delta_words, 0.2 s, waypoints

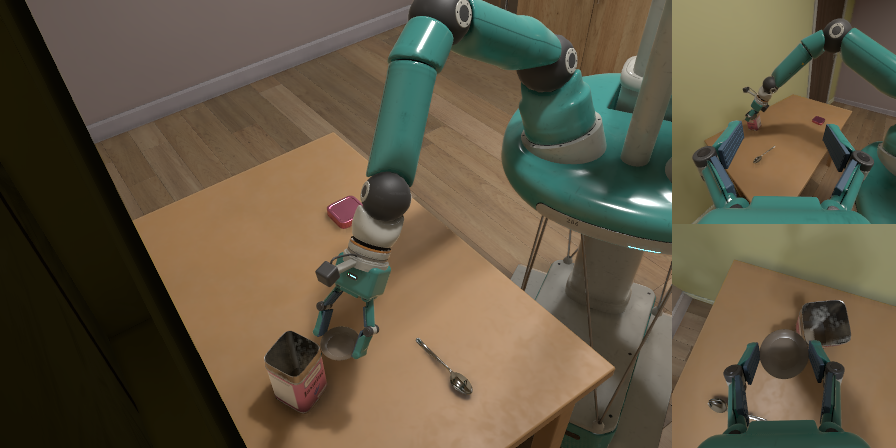R -65 746 537, -36 80 -47, -80 0 60, 62. L 393 496 594, -95 7 29, 30 7 95, 96. Camera 890, -7 68 73, 100 10 0

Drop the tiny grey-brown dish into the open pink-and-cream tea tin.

R left 25 up 6 away 1 cw 6 close 5 L right 0
